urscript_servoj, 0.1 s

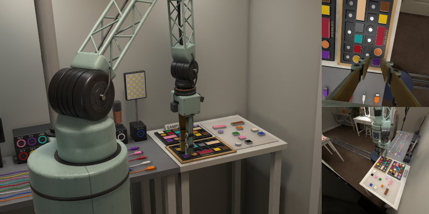R joints -36 48 128 3 4 33, 509 348 53, 0 1 -100, -1 -100 -1, 39. Torso joints 226. Base. Camera -183 -1168 795, 34 88 -32, 93 -37 -4
servoj([-0.6258, 0.8341, 2.2343, 0.0582, 0.0698, 0.5768])
rq_move(199)
set_torso([0.226])
set_base([0.000, 0.000, 0.0000])

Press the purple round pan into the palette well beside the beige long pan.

servoj([-0.6239, 0.8342, 2.1677, 0.0277, 0.1395, 0.6056])
rq_move(195)
